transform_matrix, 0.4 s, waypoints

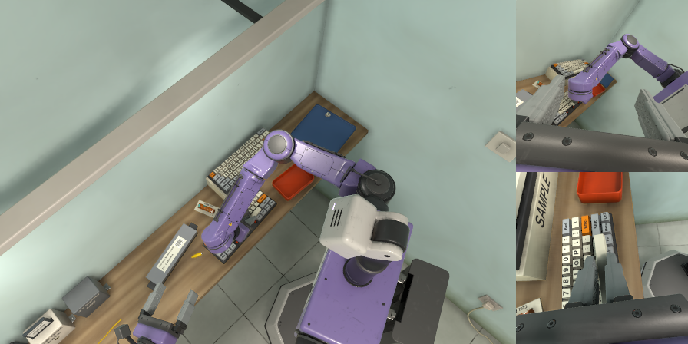R 407 -137 78, -17 -69 -71, -97 24 0, 15. L 432 207 385, 7 -99 -14, -90 -13 41, 94. Base. Camera 157 264 1376, 20 -40 -89, -91 -41 -3
right matrix: -0.173 -0.970 -0.171 0.407 -0.685 0.244 -0.687 -0.137 0.708 -0.001 -0.706 0.078; gripper: 0.015
left matrix: 0.421 -0.904 0.074 0.432 -0.097 -0.126 -0.987 0.207 0.902 0.409 -0.140 0.385; gripper: 0.094
base: 0.000 0.000 0.000

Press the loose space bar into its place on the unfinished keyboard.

right matrix: -0.197 -0.961 -0.195 0.408 -0.678 0.277 -0.681 -0.105 0.708 -0.001 -0.706 0.061; gripper: 0.013
left matrix: 0.421 -0.904 0.074 0.432 -0.096 -0.125 -0.987 0.206 0.902 0.409 -0.140 0.385
